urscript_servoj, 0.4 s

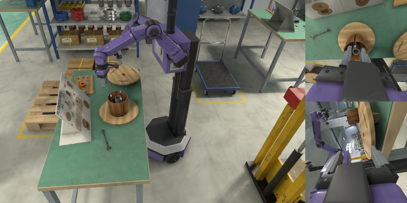R joints 99 77 27 84 44 -104 -21, 365 -345 954, 4 100 -5, 0 -5 -100, 88. L joints 144 -2 4 82 19 -72 -2, 572 213 1114, 0 0 -100, -44 -90 0, 28. Torso joints 828. Base. Camera 656 1408 1981, -25 -71 -66, -95 30 3
servoj([1.7288, 1.3411, 0.4732, 1.4699, 0.7746, -1.8167, -0.3600]) # right
rq_move(18) # right
servoj([2.5063, -0.0310, 0.0641, 1.4390, 0.3282, -1.2523, -0.0272]) # left
rq_move(178) # left
set_torso([0.828])
set_base([0.000, 0.000, 0.0000])

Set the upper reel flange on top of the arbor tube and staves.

servoj([1.6154, 1.2231, 0.4851, 1.5087, 0.8261, -1.6840, -0.5373]) # right
set_base([0.000, 0.000, -0.0004])
